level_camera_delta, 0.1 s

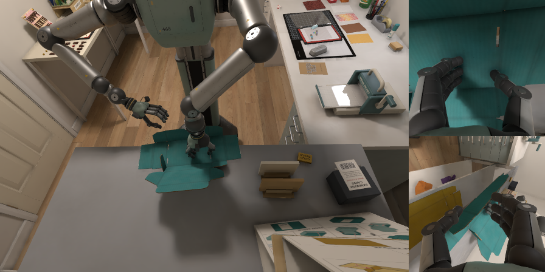R -297 774 631, 77 57 -27, 61 -79 7, 54, tips 0 -37 145, 23 35 146, 0 35 146, -23 36 146. L -103 826 478, -1 100 1, 100 1 -9, 51, tips 0 35 145, 23 -34 146, 0 -34 147, -23 -38 146. Base. Camera 1666, -9 82 56, 99 11 0

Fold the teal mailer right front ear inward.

R499501498500499500501t500500500i500501501m500500500r500499501 L501504500500500499501t500501500i500500500m500500499r500502500 B500500500
